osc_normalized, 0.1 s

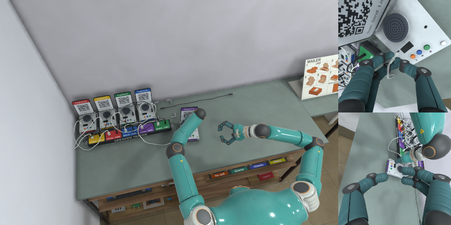R 498 -26 244, 45 71 -55, 76 1 64, 25, tips 0 -21 130, 12 21 130, -12 21 131. L 667 125 85, 24 28 -93, -82 -45 -35, 0, tips 0 6 142, 12 -9 147, -12 3 144. Base. Camera -123 391 1388, 58 -12 -80, -22 -98 -1

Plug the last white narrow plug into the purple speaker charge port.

[0.000, 0.000, 0.000, 0.000, 0.000, 0.000, 0.60, 0.000, 0.000, 0.000, 0.000, 0.000, 0.000, 0.000, 0.000, 0.000, 0.002, 0.001, -0.010, -0.001, 0.001, 0.005, 1.00, 0.000, 0.000, 0.000, 0.000, 0.000, 0.000, 0.000, 0.000, 0.000, 0.000, 0.000, 0.000]
